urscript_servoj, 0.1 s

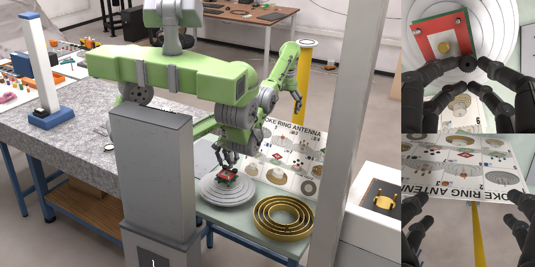R joints 2 26 87 1 118 151 26, 590 -214 344, 0 0 -100, 0 100 0, 100, tips 18 -58 146, 18 58 147, -18 58 147, -18 -58 147. L joints -40 -25 69 65 54 -140 -17, 366 -44 128, 0 0 -100, 36 93 0, 23, tips 20 18 146, 18 -21 146, -18 -8 147, -18 7 147. Torso joints 834. Base. Camera -971 -641 1139, 76 41 -50, 47 -88 -2
servoj([0.0312, 0.4458, 1.5231, 0.0182, 2.0516, 2.6300, 0.4504]) # right
rq_move(53) # right
set_thumb([0.018, -0.058, 0.146]) # right
set_index([0.018, 0.058, 0.147]) # right
set_middle([-0.018, 0.058, 0.147]) # right
set_ring([-0.018, -0.058, 0.147]) # right
servoj([-0.7052, -0.4421, 1.2125, 1.1406, 0.9441, -2.4506, -0.2913]) # left
rq_move(209) # left
set_thumb([0.020, 0.018, 0.146]) # left
set_index([0.018, -0.021, 0.146]) # left
set_middle([-0.018, -0.008, 0.147]) # left
set_ring([-0.018, 0.007, 0.147]) # left
set_torso([0.834])
set_base([0.000, 0.000, 0.0000])

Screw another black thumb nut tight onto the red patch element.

servoj([0.0306, 0.4480, 1.5201, 0.0185, 2.0516, 2.6295, 0.4513]) # right
rq_move(52) # right
set_thumb([0.018, -0.058, 0.147]) # right
servoj([-0.6646, -0.4813, 1.2771, 1.1414, 0.9866, -2.5057, -0.2812]) # left
rq_move(190) # left
set_thumb([0.019, 0.025, 0.146]) # left
set_index([0.018, -0.028, 0.146]) # left
set_middle([-0.018, -0.018, 0.147]) # left
set_ring([-0.018, 0.017, 0.147]) # left
set_base([0.000, 0.000, -0.0003])
